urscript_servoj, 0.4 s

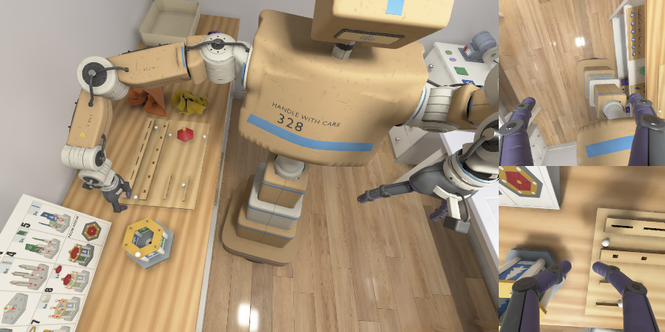R joints 77 69 -111 76 -56 3 -94, 315 -558 118, 0 0 -100, -98 -21 0, 29, tips 0 -23 146, 0 23 147. L joints 147 24 -102 110 -84 52 -96, 293 183 533, 0 0 -100, 0 -100 0, 126, tips 0 75 146, 0 -74 147. Torso joints 660. Base. Camera 540 -114 972, -50 -5 -86, -23 97 8
servoj([1.3403, 1.2068, -1.9396, 1.3234, -0.9772, 0.0517, -1.6357]) # right
rq_move(196) # right
set_thumb([0.000, -0.023, 0.146]) # right
set_index([0.000, 0.023, 0.147]) # right
servoj([2.5630, 0.4121, -1.7866, 1.9206, -1.4601, 0.9133, -1.6812]) # left
rq_move(0) # left
set_thumb([0.000, 0.075, 0.146]) # left
set_index([0.000, -0.074, 0.147]) # left
set_torso([0.660])
set_base([0.000, 0.000, 0.0000])

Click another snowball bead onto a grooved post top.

servoj([1.1385, 1.2500, -1.9735, 1.2614, -0.7491, 0.0916, -1.6670]) # right
rq_move(197) # right
set_thumb([0.000, -0.024, 0.146]) # right
servoj([2.5614, 0.4104, -1.7902, 1.9166, -1.4604, 0.9114, -1.6860]) # left
set_base([0.000, 0.000, 0.0001])
